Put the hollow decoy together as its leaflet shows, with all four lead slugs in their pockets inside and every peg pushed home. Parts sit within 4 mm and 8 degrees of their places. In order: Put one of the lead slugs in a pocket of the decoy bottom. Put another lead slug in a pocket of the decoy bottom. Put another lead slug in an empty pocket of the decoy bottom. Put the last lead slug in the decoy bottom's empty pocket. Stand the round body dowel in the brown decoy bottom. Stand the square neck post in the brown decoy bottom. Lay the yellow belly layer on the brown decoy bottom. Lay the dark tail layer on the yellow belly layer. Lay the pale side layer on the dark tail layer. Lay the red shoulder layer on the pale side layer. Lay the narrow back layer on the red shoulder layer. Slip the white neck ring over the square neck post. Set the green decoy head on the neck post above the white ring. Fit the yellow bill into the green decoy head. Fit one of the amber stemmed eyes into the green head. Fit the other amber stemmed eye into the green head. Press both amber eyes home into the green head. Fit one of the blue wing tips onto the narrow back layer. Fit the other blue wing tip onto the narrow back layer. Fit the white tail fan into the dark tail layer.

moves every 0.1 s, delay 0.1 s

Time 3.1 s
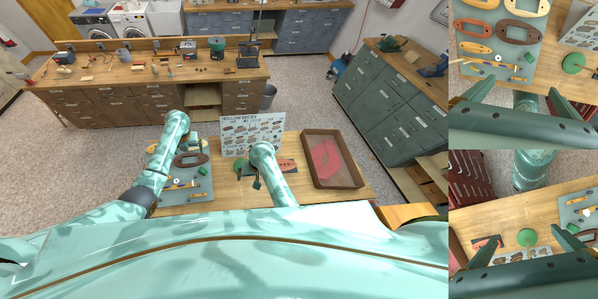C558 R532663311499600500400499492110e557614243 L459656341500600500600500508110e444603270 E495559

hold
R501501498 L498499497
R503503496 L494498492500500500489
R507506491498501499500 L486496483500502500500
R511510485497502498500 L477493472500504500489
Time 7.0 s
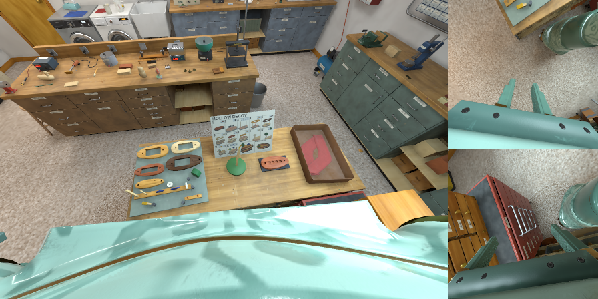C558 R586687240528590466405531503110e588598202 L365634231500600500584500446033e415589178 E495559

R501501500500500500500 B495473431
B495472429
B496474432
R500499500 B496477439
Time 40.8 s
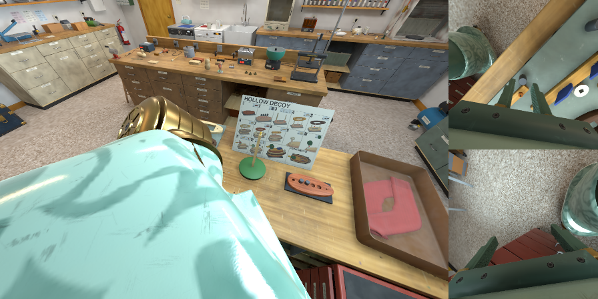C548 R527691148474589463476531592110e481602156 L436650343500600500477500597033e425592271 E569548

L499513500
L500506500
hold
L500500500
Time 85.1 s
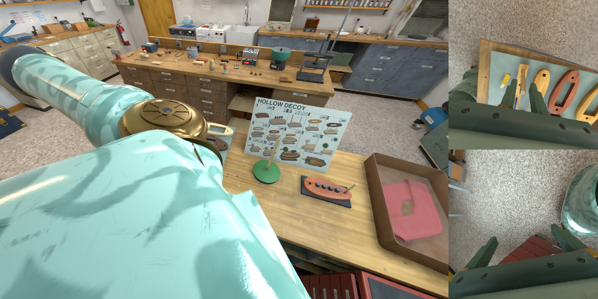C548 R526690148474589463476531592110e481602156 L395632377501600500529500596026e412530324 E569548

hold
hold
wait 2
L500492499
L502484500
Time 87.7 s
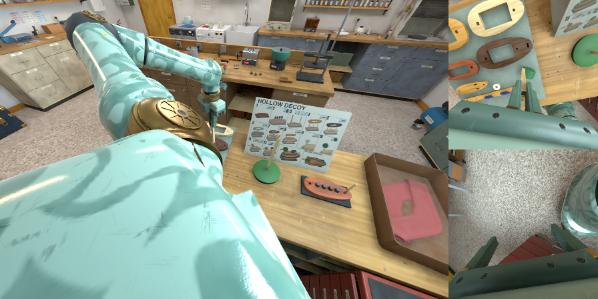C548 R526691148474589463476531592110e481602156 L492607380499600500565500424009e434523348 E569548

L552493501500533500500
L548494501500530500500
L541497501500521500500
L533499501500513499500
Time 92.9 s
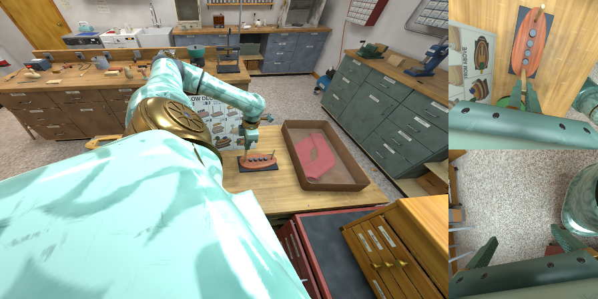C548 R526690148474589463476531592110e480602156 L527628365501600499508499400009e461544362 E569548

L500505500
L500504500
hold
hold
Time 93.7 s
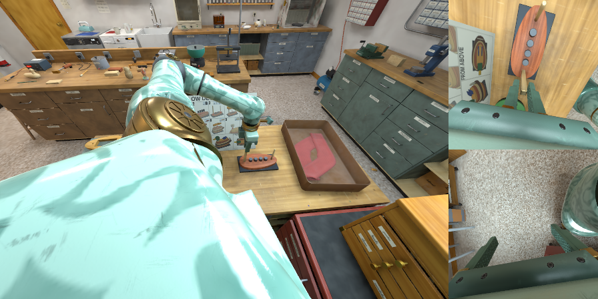C548 R526690148474589463476531592110e480602156 L527630365501600500508499400018e461545362 E569548

L500498500
L500492500
L499483500
L495472503500502500500
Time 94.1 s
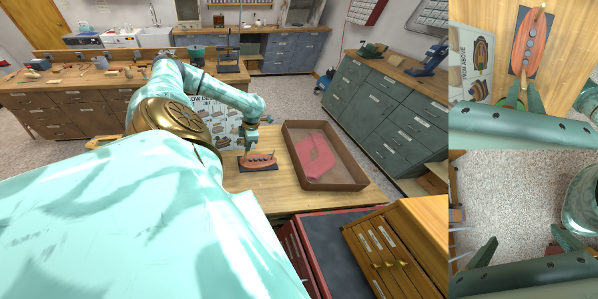C548 R526690148474589463476531592110e480602156 L527628365501600499508499400018e461544362 E569548

L489465509500503500523
L476467520500506500500
L464474530500509501500
L457480535500510501500
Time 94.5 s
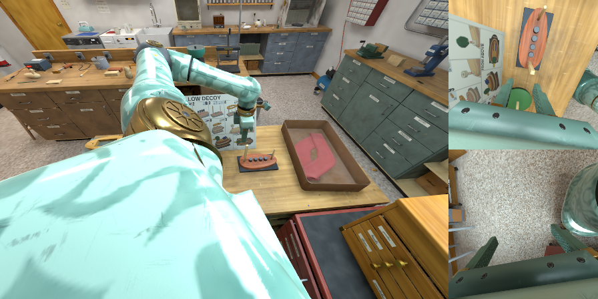C548 R526690148474589463476531592110e480602156 L520615371501600500501500400041e454537360 E569548

L456483536500510500500e472482485
L455483536500510500500
L455483536500510501500
L456484535500510501500
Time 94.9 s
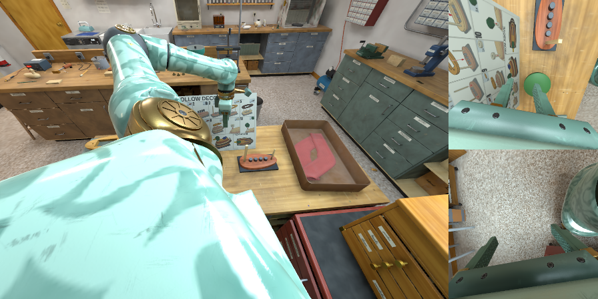C548 R527690148474589463476531592110e481602156 L501607387501600500487500401041e442528354 E569548

L459486533501509500500
L466490528501508500500
L474494521500506501500
L483499514500503501500
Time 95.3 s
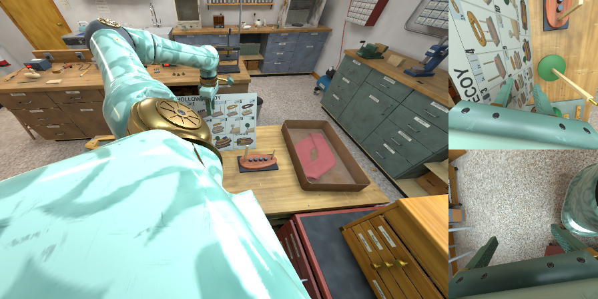C548 R527690148475589463476531592110e481602156 L485602400501600500474500403041e437525350 E569548

L489502509
L494502505
L498501502
hold
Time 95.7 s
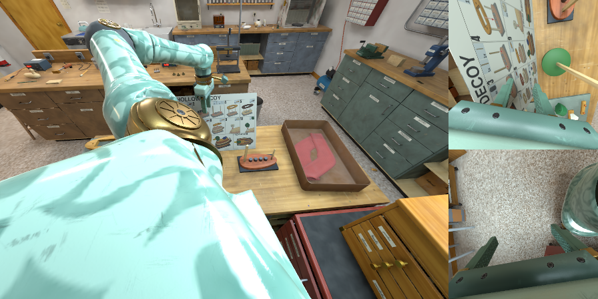C548 R527690148475589463476531592110e481602156 L481603403500600500473500404041e437525350 E569548

L500500500
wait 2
B498501502
B491503508
B482507516
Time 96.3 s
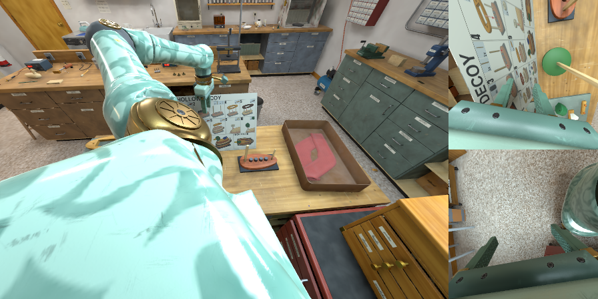C548 R526691148474589463476531592110e480602156 L480603404500600500473500404041e437525350 E569548

B473510524
B466512531
B462513534
B461514535
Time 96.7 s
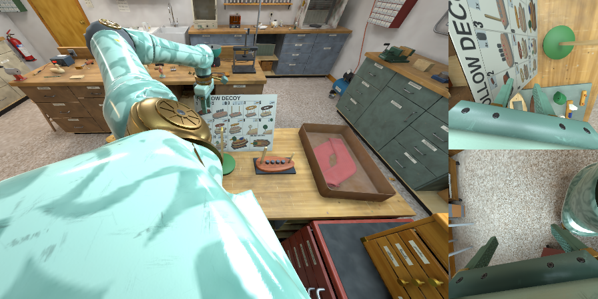C548 R527690148474589463476531592110e482602156 L481603403500600500473500404041e441525351 E569548

B462513534
B466512531
B472510526
B480508519
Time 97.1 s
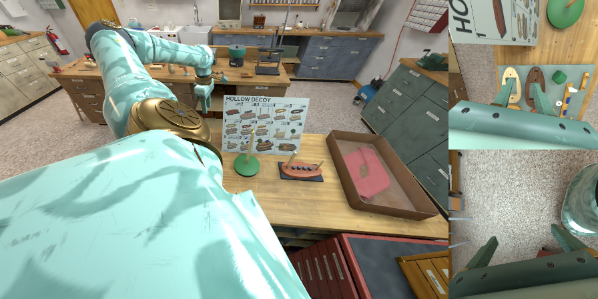C548 R527690148475589463476531592110e482602156 L481603404500600500473500404041e440525351 E569548

B489504510
B495502504
B494504506
B487509514
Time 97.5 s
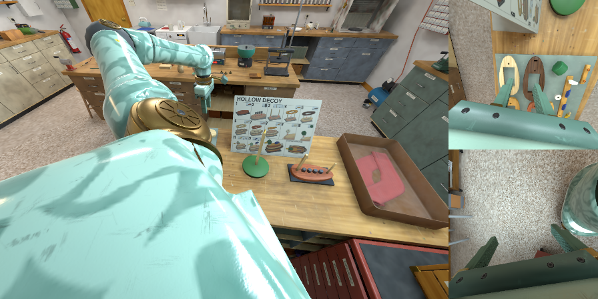C548 R526691148474589463476531592110e480602156 L481603404500600500473500404041e437525350 E569548

B480514521
B475517526
B471519529
B469521532
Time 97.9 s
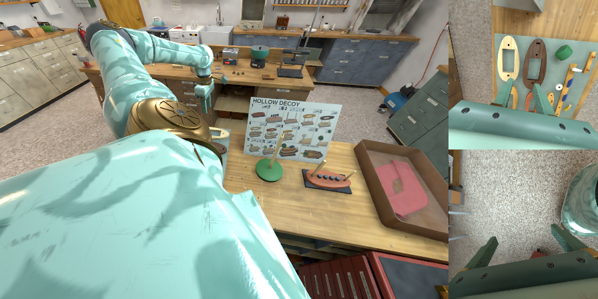C548 R527690148475589463476531592110e482602156 L481603403500600500473500404041e440525350 E569548

B469521532
B471520531
B473518528
B478515523
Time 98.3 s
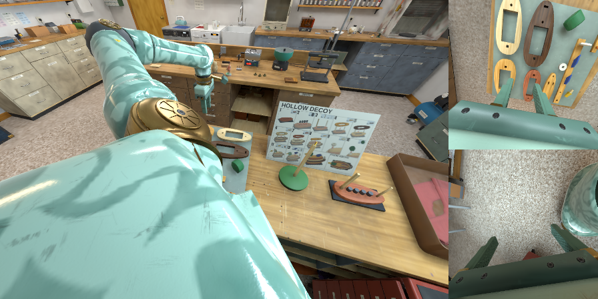C548 R527690148475589463476531592110e482602156 L481603403500600500473500404041e440525350 E569548

B483511517
B490507510
hold
hold
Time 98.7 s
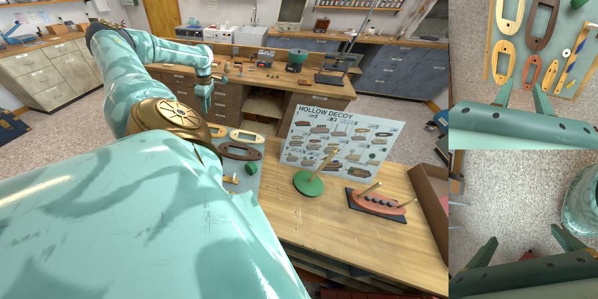C548 R527690148475589463476531592110e481602156 L481603404501600500473500404041e438525350 E569548

hold
hold
hold
hold
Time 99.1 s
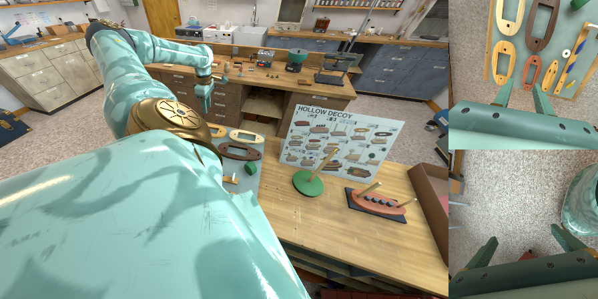C548 R527690148474589463476531592110e481602156 L481603404500600500473500404041e437525350 E569548

hold
L501506502
L500516504
L501531509
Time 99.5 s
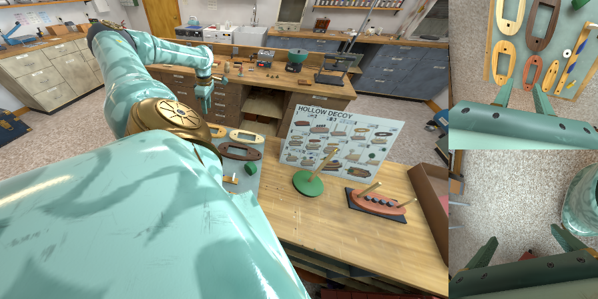C548 R526691148474589463476531592110e481602157 L481605404500600500473500404041e437526351 E569548

L501544513
L502556516
L502561517
L502561518
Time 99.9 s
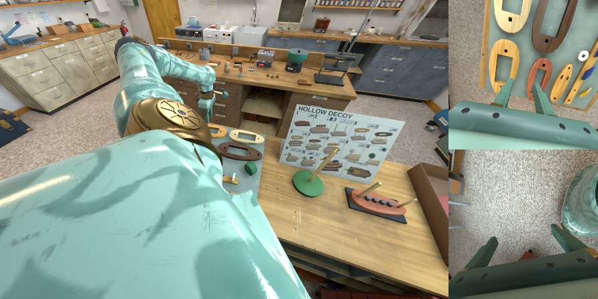C548 R527690148474589463476531592110e481602156 L481625410500600499473499404041e445533356 E569548

L502557516
L501545512
L500531506
L500518502
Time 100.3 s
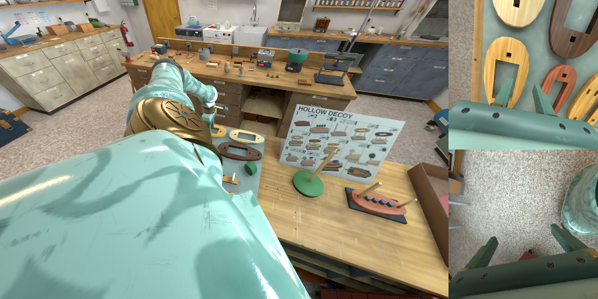C548 R526690148474589463476531592110e480602156 L482647415500600499473499404041e460547362 E569548

L500508501
hold
L500500500
hold
hold
